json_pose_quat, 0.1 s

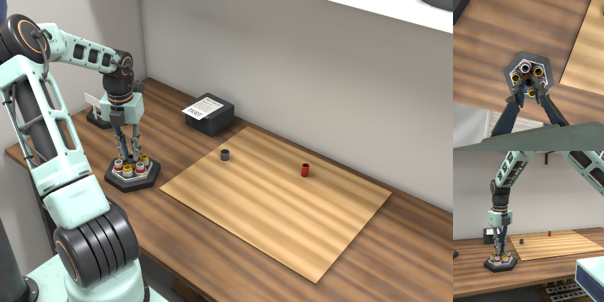R 402 380 84, 6 3 -100, 51 -86 0, 20. Base. Camera -261 -518 907, 61 51 -60, 65 -76 1
{"arm": {"position": [0.402, 0.380, 0.084], "rotation": [0.009, -0.964, -0.262, -0.033], "gripper": 0.020}, "base": [0.000, 0.000, 0.000]}

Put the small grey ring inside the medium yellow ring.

{"arm": {"position": [0.402, 0.380, 0.082], "gripper": 0.016}}
